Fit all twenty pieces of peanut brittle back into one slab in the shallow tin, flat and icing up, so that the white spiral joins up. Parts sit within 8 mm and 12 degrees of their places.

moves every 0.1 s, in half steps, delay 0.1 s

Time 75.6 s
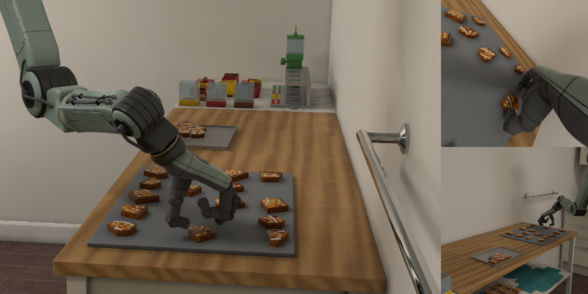C515 R493619551500600500595500531030t522522630i522590631m508553590r487548579e412565603

R500508500t500501500i500498499m500499500r499500500
Rt501503499i501496498m500500498r500500498
R500500500t501500499i500501500m500500501r500500501
Ri500501500m500500501r500500501
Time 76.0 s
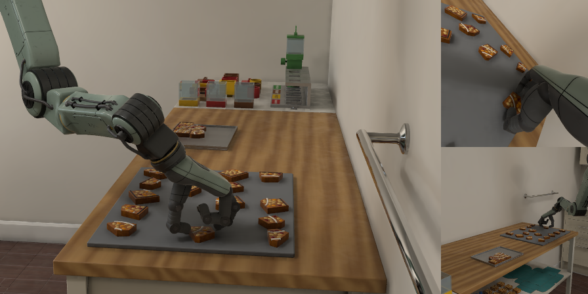C515 R493621551500600500595500531025t522525630i522586630m508552588r486548578e412565603

Rt500501499i500499500
Rt500505500i501495500
hold
Rt500504500i500495500
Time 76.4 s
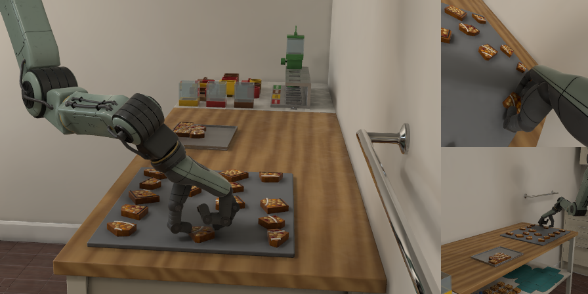C515 R493621551500600500595500531021t522528629i523584630m508552590r486548580e412565603

Rt500499500i500499500
Rt500502499i500497499m500500498r500500498
Rt501504498i501495498m500500496r500500496
Rt501505498
R500498500t500506498i501494498m500500496r500500496
R500492500m500500496r500500497
